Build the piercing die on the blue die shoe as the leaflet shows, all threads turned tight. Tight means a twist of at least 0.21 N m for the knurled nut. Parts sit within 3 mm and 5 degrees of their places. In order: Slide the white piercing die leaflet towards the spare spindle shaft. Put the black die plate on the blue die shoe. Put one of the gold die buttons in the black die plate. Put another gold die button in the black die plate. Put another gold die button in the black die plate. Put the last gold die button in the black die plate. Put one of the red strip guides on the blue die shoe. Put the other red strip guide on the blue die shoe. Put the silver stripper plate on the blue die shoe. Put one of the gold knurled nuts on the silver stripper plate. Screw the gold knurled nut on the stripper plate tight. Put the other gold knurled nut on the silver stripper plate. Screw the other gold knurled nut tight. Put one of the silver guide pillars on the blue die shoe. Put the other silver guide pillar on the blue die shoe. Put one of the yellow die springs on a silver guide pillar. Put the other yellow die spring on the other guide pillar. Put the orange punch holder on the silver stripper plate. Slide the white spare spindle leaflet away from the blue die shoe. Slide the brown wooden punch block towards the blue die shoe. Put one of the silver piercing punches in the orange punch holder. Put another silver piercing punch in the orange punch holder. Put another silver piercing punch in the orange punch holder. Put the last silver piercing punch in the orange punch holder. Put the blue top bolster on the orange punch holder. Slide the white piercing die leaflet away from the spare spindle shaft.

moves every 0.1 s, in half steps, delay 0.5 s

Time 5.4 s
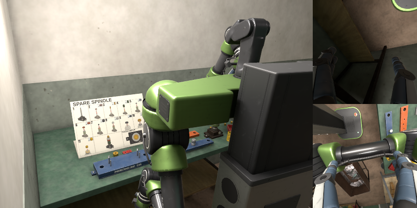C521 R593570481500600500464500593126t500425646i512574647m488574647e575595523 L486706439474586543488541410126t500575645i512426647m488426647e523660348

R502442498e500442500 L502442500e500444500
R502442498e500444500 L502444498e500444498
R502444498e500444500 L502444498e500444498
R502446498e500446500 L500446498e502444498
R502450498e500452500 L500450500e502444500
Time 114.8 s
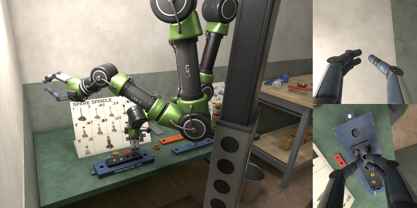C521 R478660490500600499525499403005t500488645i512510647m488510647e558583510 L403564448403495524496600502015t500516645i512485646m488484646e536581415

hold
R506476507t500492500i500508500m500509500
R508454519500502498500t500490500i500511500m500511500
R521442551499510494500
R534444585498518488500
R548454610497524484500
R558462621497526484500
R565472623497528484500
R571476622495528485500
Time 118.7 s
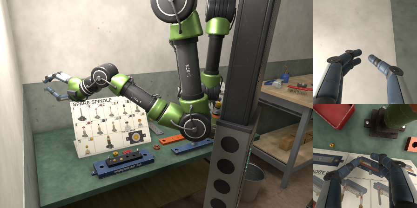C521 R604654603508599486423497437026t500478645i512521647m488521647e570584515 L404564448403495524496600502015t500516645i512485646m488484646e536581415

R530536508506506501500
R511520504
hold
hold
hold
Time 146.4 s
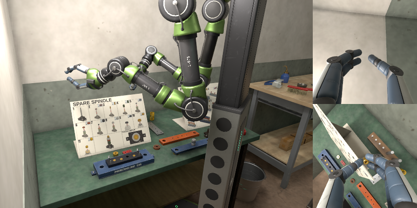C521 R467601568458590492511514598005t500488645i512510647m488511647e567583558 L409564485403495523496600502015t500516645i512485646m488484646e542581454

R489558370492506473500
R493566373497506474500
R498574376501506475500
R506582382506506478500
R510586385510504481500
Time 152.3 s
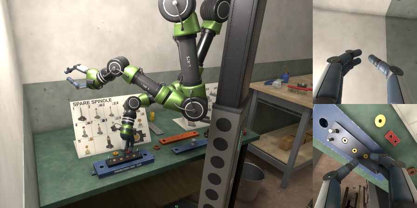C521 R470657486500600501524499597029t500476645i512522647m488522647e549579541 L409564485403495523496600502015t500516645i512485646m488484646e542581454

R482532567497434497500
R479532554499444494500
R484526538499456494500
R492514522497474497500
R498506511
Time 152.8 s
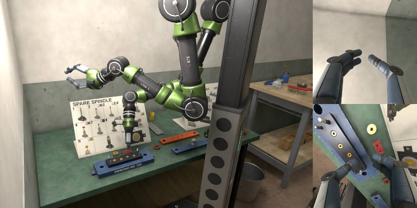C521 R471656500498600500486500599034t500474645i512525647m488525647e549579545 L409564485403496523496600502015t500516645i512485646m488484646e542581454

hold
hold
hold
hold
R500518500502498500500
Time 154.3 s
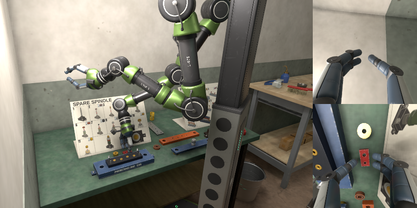C521 R467671511502600497448504585034t500474645i512525647m488525647e529571544 L409564485403496523496600502015t500516645i512485646m488484646e542581454

hold
Rt500505500i500495500m500495500
Rt500506500i500495500m500495500
Rt500506500i500495500m500495500
Rt500506500i500495500m500495500
Rt500503499i500499499m500498499
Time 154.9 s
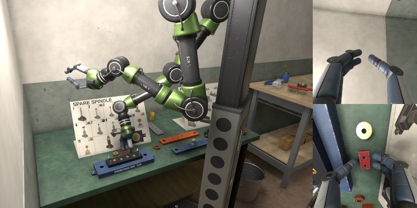C521 R467673511502600497448504586032t500475646i512524647m488524647e527570543 L409564485403495523496600502015t500516645i512485646m488484646e542581454

Rt500506497i500496498m500496498
Rt500507497i500495498m500495498
hold
hold
hold
R507500503500510500500m500494499
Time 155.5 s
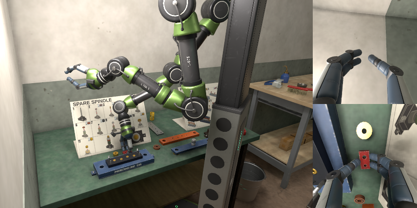C521 R467673510502600497448503585020t500481646i512519647m488518647e527570543 L409564485403495523496600502015t500516645i512485646m488484646e542581454

R511500506500522500500
R516500509500534500500
R519500510500540500500
R521500512500542500500
R521500512500544500500
R521500512500544500500
R521500510500544500500
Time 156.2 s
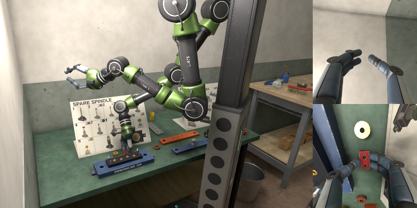C521 R468673511502600497454503589018t500482645i512518646m488518647e529571544 L409564485403496523496600502015t500516645i512485646m488484646e542581454

R521500510500544500500
R521500510500544502500
R519500512500544502500
R519500512500544502500
R519500512500544500500
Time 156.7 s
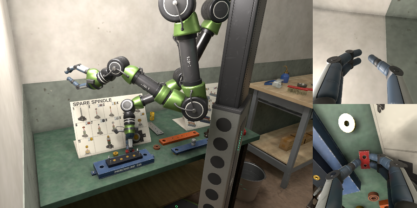C521 R471673513501600497483503599018t500482645i512518646m488518647e541577547 L409564485403495523496600502015t500516645i512485646m488484646e542581454

R521500510500544500500
R521502510500544500500
R519500510500544500500
R519500510500544502500
R521500510500544502500
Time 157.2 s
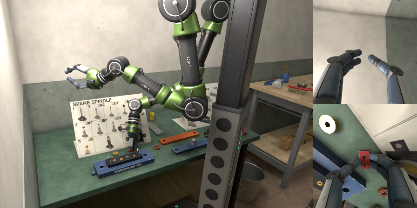C521 R475673515500600497515503599018t500483645i512518646m488517647e553581550 L409564485403495523496600502015t500516645i512485646m488484646e542581454

R521500510500544502500
R521500510500544500500
R521502510500544500500
R519502510502544500500
R519502510502544500500
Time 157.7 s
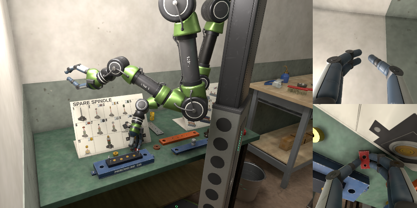C521 R478673517499600497545503589018t500483645i512518646m488517647e563583551 L409564485403495523496600502015t500516645i512485646m488484646e542581454

R518502508500542500500t500504499i500497499m500495498
R518502508500538500500
R514502507500530500500t500503499m500496498
R511502504500520500500t500501500i500499500m500499500
Rt500499500i500501500m500501501
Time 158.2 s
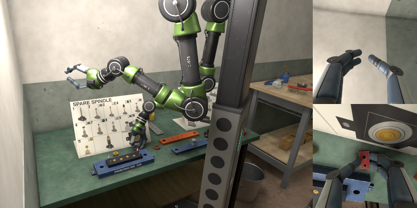C521 R482673519498600497571503570017t500483645i512517646m488517647e571584553 L409564485403495523496600502015t500516645i512485646m488484646e542581454

Rt500498500i500503500m500503501
R502502502t500497500i500504500m500504500
R502502502502500500500t500496500i500505500m500505500
Rt500493500i500506500m500507499
Rm500508500
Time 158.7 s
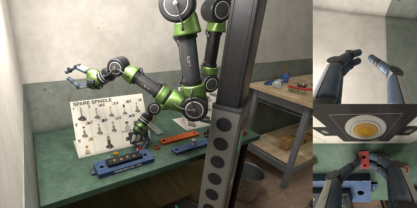C521 R484673521498600497585504552018t500482645i512517646m488517647e576584554 L409564485403495523496600502015t500516645i512485646m488484646e542581454

Rt500497500m500507500
Rm500505500
hold
hold
Rm500501500 Lt500501500
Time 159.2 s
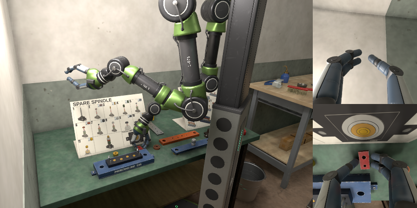C521 R485673521498600498586503551031t500475645i512524646m488523646e577584555 L409564485403495523496600502015t500516645i512485646m488484646e542581454

Lt500509503i500492503m500492503
Rm500499500 Lt500527506i500473506m500473506
Lt500544503i500456503m500454503
Rm500498500 Lt500544498i500456498m500453497
Lt500533494i500467494m500467494
Lt500517495i500482495
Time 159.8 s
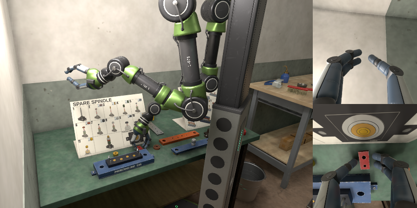C521 R485673521498600498586503551036t500473645i512525646m488528646e576584555 L409564485403495523496600502016t500517645i512484647m488484647e542581454

Rm500499500
hold
R502496500 L502502502498500498500t500496500i500504500m500503500
R502478500 L508520507492504491500t500488500i500512500m500512500
R505456503502498500500 L513542514482508483500t500488500i500512500
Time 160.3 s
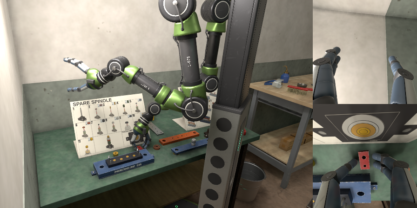C521 R485673521498600498586503551035t500473645i512525646m488526646e576584555 L409564485403495523496600502123t500571647i512431648m488430648e542581454

R517432521505488497500 L523572522469514472500t500489499i500510499m500510499
R531414542513478493500 L532592528460520464500t500489500i500511500m500510500
R544408564518466490500 L545604527454524459500t500488500i500511500m500511500
R551408577522458489500 L552608526454526457500t500488500i500512500m500511500
R551410585525452491500 L562606522454528455500t500488496i500511496m500511499
R548412590525446495500 L568604520454532455500t500488491i500512491m500511494
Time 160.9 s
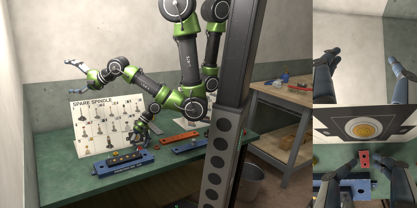C521 R485670521498600498586503552035t500473645i512525646m488526646e578584555 L410567486403500525500600498110t500564646i512438647m488437647e542581453

R540412594526444499500 L575600517454534457500t500486485i500513485m500512489
R537414596527442500500 L579596516454538459500t500488488i500512488m500512486
R529414600529442502500 L583592515457542460500t500489493i500510493m500511490
R524414601531442504500 L585588517458544464500t500497498i500503498m500509495
R518416603534446505500 L586584519460548468500t500496499i500504499m500502498
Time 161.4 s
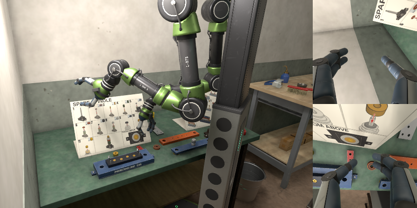C521 R493652533502599510571491570035t500473645i512525646m488526646e588583557 L419588492413535535523591465075t500546645i512455646m488453647e540581452

R514416603534450505500 L586582521463552471500t500499499i500501499m500501499
R510420606536454507500 L581578524466556475500t500496498i500503499m500502499
R507420609538456506500 L577574527469560478500t500499500i500500501m500501500
R505422609540460506500 L572572530470562482500t500497499i500502500m500502499
R503424612540464506500 L568570533470564486500t500501501i500501500m500501500
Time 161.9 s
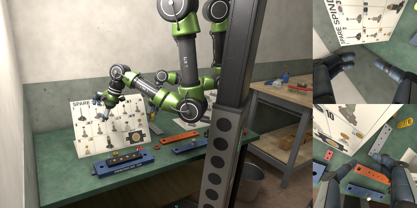C521 R500634554493596528538476589035t500473645i512525646m488526646e597581554 L435609495438569538531566431040t500529630i512472631m488472632e539581449

R503426612542468505500 L565568537473566487500
R503426612544472507500 L562566540473566489500
R503426612544474507500 L560562540474566491500
R501424612547476508500 L558560541474564493500
R499424611549476508500 L558560541472564496500
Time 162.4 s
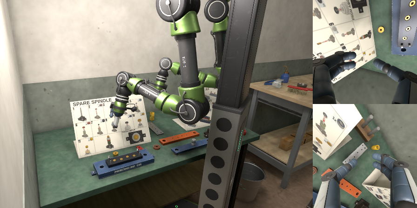C521 R502617576476586546510455589035t500473645i512525646m488526646e599580549 L453626500467587537507541409035t500526629i512474631m488474630e538580444

R499422609551478510500 L558560541472564496500
R496420607553478511500 L558560543471566498500
R494418606556478513500 L558562543471566498500
R493414600559478516500 L561568544471564500500
R491410594561480518500 L558574543474560501500
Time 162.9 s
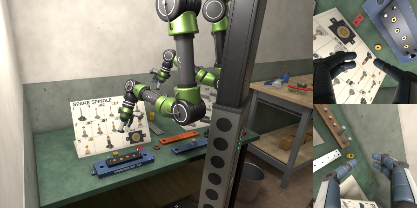C521 R502602600461568562495431572035t500473645i512525646m488526646e597581544 L466640508489595528466523409035t500527630i512475630m488474630e533581442

R491406584563482519500 L545574531480546502500
R493408573561484520500 L528568518488530501500
R496420556553488519500 L514546507
R500436539542490516500
R500460520529494510500
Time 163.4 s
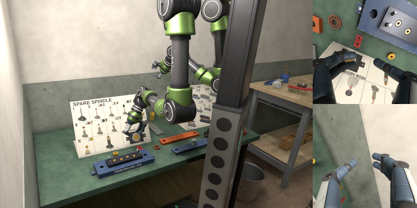C521 R501584622445539574492409541035t500473645i512525646m488526646e593581540 L478654516500600509427506431035t500527630i512475630m488474630e525582445

R502478508515498505500
L502500498
hold
hold
hold
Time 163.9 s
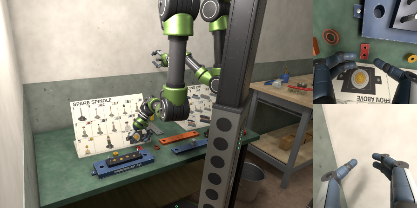C521 R499566637434501575501400503035t500473645i512525646m488526646e591581537 L484666520500600500414500448035t500527630i512475630m488474630e521583450

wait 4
R500500498 L500516500
L500534502
L500546502
R502498498 L502548502
L502540500
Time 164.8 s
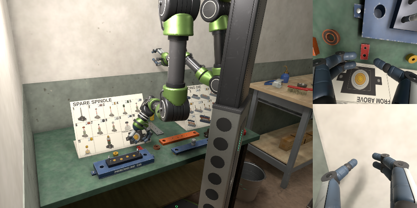C521 R499564638433495574503400496035t500473645i512525646m488526646e591581536 L485666520500600500414500448035t500527630i512475630m488474630e521583450

L502530500
hold
hold
hold
hold
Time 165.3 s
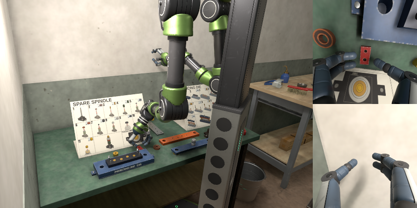C521 R499564638433495574503400496035t500473645i512525646m488526646e591581537 L485673521500600500414500448035t500527630i512475630m488474630e520583453

Lt500495500i500505500m500505500
hold
Lt500495500i500505500m500505500
Lt500495500i500505500m500505500
Lt500495500i500505500m500505500
Lt500495500i500505500m500505500
Lt500495500i500505500m500505500
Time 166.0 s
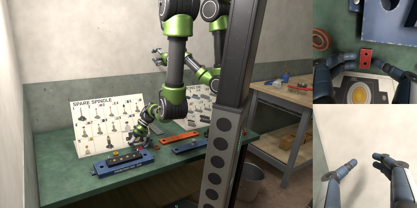C521 R499564638433495574503400496035t500473645i512525646m488526646e591581537 L485676521500600500414500448033t500526630i512476630m488475630e520584455

Lt500499500i500500501m500505500
Lt500499499i500501499m500501499
L500502498t500497498i500502498m500502498
Lt500496498i500503498m500502498
Lt500495498i500504498m500504498
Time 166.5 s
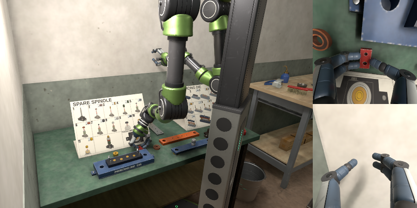C521 R499564638433495574503400496035t500473645i512525646m488526646e591581537 L485676521500600500414500448017t500518630i512484630m488483630e520584454

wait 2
L502488500
L498470498
L485446497
L468426493
L441420484
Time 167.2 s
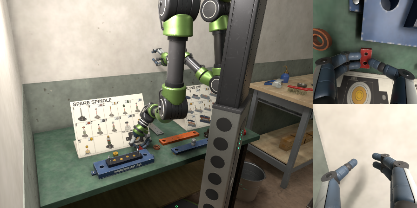C521 R499564638433495574503400496035t500473645i512525646m488526646e591581537 L485676521500600500414500448014t500515629i512484630m488484631e520584455

L421422474
L408432460
L404440451498500502500
L406446440497500505500
L410450431
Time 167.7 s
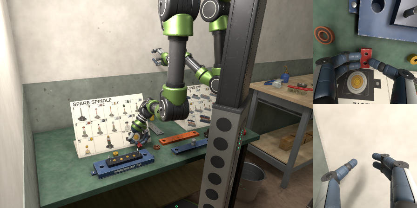C521 R499564638433495574503400496035t500473645i512525646m488526646e591581537 L481667520500600500414500448014t500516629i512484630m488484631e521583452

L416456422497500505500
L427464415497500505500
L447478421497502505500
L468492435498502502500
L485500458
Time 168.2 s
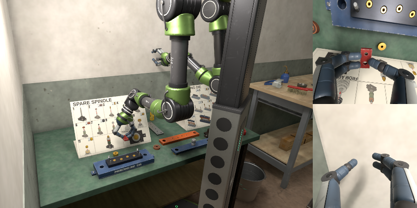C521 R499564638433495574503400496035t500473645i512525646m488526646e591581537 L462654512500600500414500448014t500516629i512484630m488484631e524583450

hold
hold
hold
hold
B498496500
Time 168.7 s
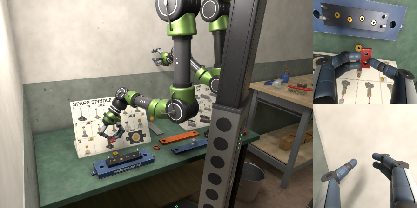C521 R499564637433495574503400496035t500473645i512525646m488526646e591581537 L449649497498600499414498449014t500516629i512484630m488484631e529583450

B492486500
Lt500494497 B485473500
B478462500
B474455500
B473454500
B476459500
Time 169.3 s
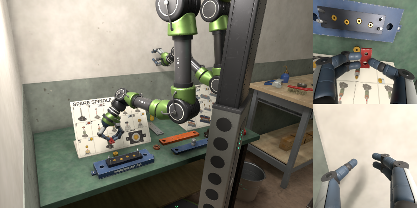C521 R499564638433495574503400496035t500473645i512525646m488526646e592581537 L449649495498600498414498449014t500516629i512484630m488484631e531582450

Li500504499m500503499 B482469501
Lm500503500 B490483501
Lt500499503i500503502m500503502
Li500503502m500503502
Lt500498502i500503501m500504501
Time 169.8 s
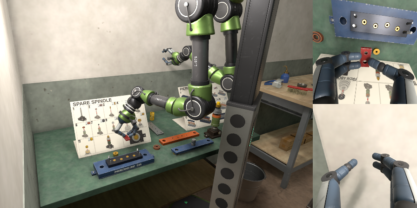C521 R520564649433495575503400496035t500473645i512525646m488526646e612580548 L470649507498600498414497449009t500512628i512486629m488486630e551582461

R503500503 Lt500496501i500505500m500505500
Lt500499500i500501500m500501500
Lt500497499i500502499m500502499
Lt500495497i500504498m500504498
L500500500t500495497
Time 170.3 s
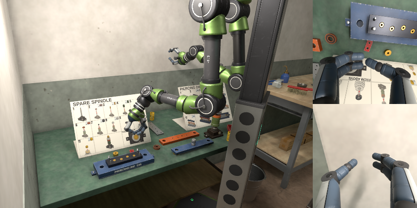C521 R528563653433495574503400496035t500473645i512525646m488526646e621581553 L478649511498600498414497449001t500509629i512491630m488491631e560582466

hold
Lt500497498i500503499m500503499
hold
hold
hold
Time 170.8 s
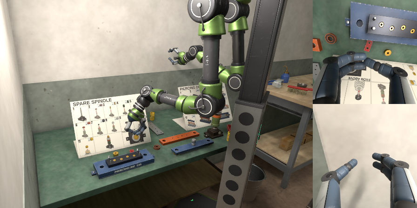C521 R528564654433495574503400496035t500473645i512525646m488526646e620581553 L478649512498600498414497449000t500505628i512495630m488495630e559582466

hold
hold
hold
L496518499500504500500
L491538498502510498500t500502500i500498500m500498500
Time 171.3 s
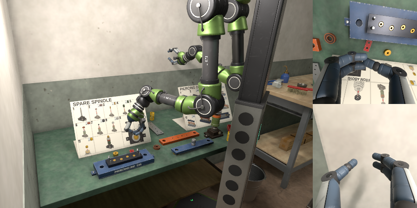C521 R528564654433495574503400496035t500473645i512525646m488526646e620581553 L478649511498600498414497449000t500504628i512496629m488496630e559583466

L485564499502516498500t500513502i500487501m500487501
L483578497503522497500t500518502i500484501m500485501
L484576499502520498500t500518501i500482501m500482501
L485562499502518500500m500488500
L492538500
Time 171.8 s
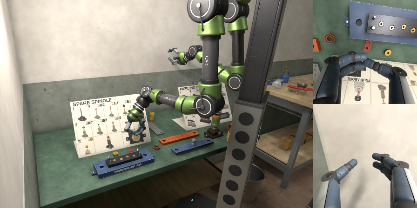C521 R528564654433495574503400496035t500473645i512525646m488526646e620581553 L478651511498600498413498450000t500504628i512496629m488496630e559583466

Lt500502500
hold
hold
hold
L502516498
